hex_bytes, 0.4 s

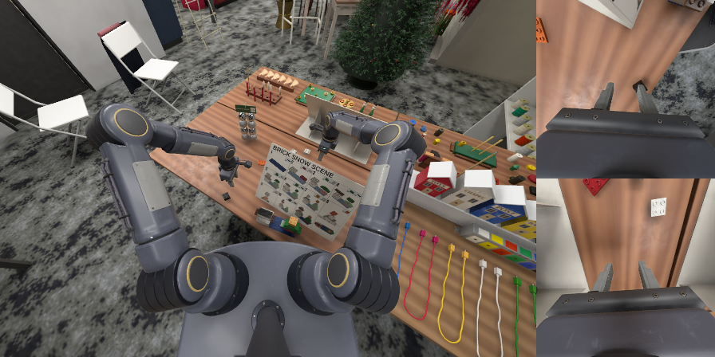R 274 713 582, 0 100 -1, 49 1 87, 46. L -163 723 438, 1 100 0, -24 0 -97, 42. Base. Head 0 58. Camera 834, 0 85 53, 100 0 0

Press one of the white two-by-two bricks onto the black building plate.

8159A9ACB8008008009478008008008008008009DC800800800800800
